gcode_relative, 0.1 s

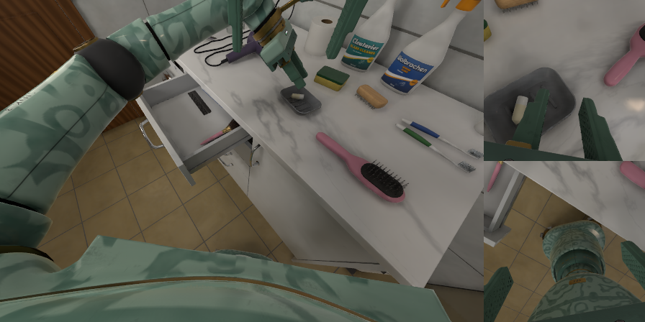R 412 -13 1166, 0 0 -100, 0 -100 0, 110. L 583 -86 1017, -12 -71 -70, -98 17 -1, 32. Camera 173 9 1264, 51 7 -86, 14 -99 0

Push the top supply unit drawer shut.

T2 G91 G1 X-12.4 Y19.4 Z3.5 A0.9 B0.0 C2.2 S31.6
